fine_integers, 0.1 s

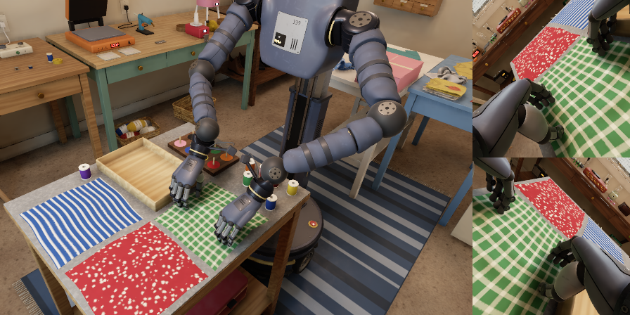R 615 77 797, 1 4 -100, 98 21 1, 46, tips 15 16 124, 21 77 125, 4 77 125, -12 78 122, -27 80 109. L 614 248 795, 1 -4 -100, -98 20 -1, 46, tips 15 -16 125, 21 -77 125, 4 -78 126, -12 -78 122, -28 -80 109. Base. Camera 1101 669 1525, -61 -53 -59, -69 72 7
61485,7719,79656,-19581,-24322,-530,4564,1526,1629,12446,2110,7704,12520,419,7683,12509,-1250,7783,12176,-2709,8026,10938,61382,24825,79526,19766,-24157,534,4591,1478,-1622,12452,2082,-7672,12537,422,-7754,12553,-1243,-7804,12164,-2776,-8002,10946,0,0,0

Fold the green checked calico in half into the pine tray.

61495,7721,79464,-19622,-24379,-672,4555,1541,1645,12377,2106,7724,12522,423,7702,12514,-1253,7742,12173,-2742,8057,10941,61316,24883,79129,19799,-24207,688,4537,1497,-1578,12426,2088,-7737,12533,418,-7784,12555,-1247,-7788,12160,-2766,-8021,10939,-1,0,-2
